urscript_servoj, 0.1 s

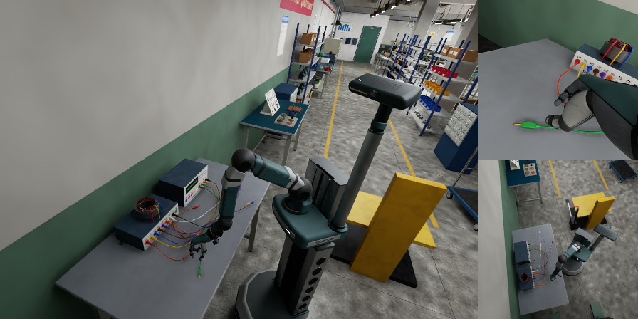R joints 8 53 123 -37 35, 549 -37 60, 19 32 -93, 81 -58 -4, 14, tips 15 26 124, 15 67 126, 7 44 74. Torso joints 747. Base. Camera 698 741 1108, -33 -79 -51, -94 34 8
servoj([0.1401, 0.9299, 2.1532, -0.6466, 0.6161])
rq_move(218)
set_thumb([0.015, 0.026, 0.124])
set_index([0.015, 0.067, 0.126])
set_middle([0.007, 0.044, 0.074])
set_torso([0.747])
set_base([0.000, 0.000, 0.0000])

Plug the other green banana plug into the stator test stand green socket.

servoj([0.1184, 0.9593, 2.1414, -0.6686, 0.5871])
rq_move(219)
set_thumb([0.015, 0.026, 0.125])
set_base([0.000, 0.000, -0.0004])
